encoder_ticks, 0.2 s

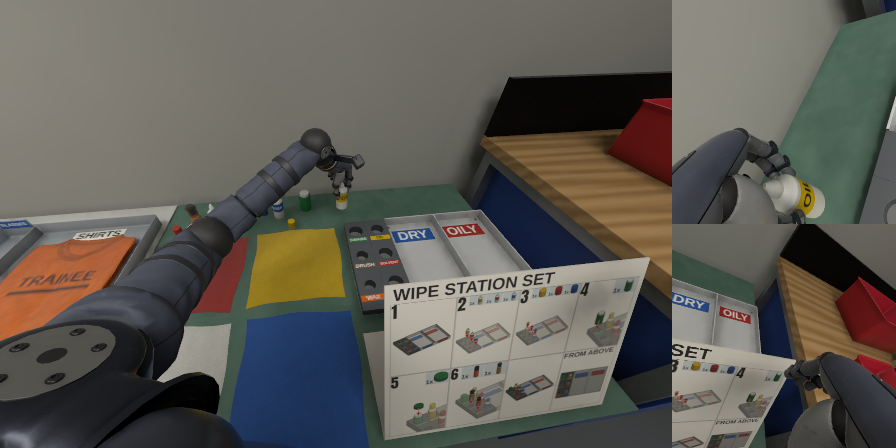R joints 110 78 -69 133 -89 95 -125, 390 -289 332, 0 0 -100, 100 0 0, 96, tips 15 -12 123, 21 106 124, 4 106 125, -13 107 122, -28 104 102. L joints 57 34 -38 78 42 -76 19, 692 267 116, 0 0 -100, -100 8 0, 29, tips 15 -23 124, 24 -67 125, 6 -66 125, -10 -41 57, -21 -41 51. Torso joints 670. Base. Head 24 44. Camera 125 34 565, 66 29 -69, 41 -91 0
3302,2939,1260,3566,1030,3134,621,96,15,-12,123,21,106,124,4,106,125,-13,107,122,-28,104,102,2694,2429,1615,2933,2526,1182,2263,29,15,-23,124,24,-67,125,6,-66,125,-10,-41,57,-21,-41,51,670,0,0,2048,2321,2548

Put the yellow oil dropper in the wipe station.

3302,2940,1260,3567,1030,3134,621,96,15,-12,123,21,106,124,4,106,125,-13,107,122,-28,104,102,2707,2411,1587,2966,2517,1158,2305,14,17,-43,120,22,-56,122,6,-57,122,-10,-43,56,-21,-42,50,670,0,0,2048,2320,2548
